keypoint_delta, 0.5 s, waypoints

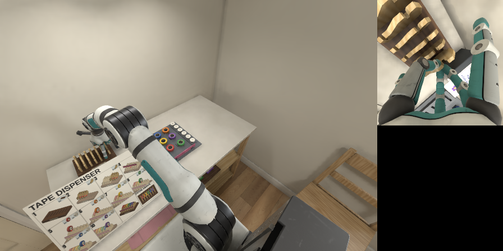R -521 719 619, -25 93 27, 75 1 66, 4, tips 0 -10 146, 94 -30 144, 5 8 147, -6 9 146, -89 -29 145. Base. Camera 1599, 0 68 74, 100 0 0

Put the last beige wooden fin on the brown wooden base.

R501513499495501496505501505t500525482i500500500m486481483r513482485l500500500
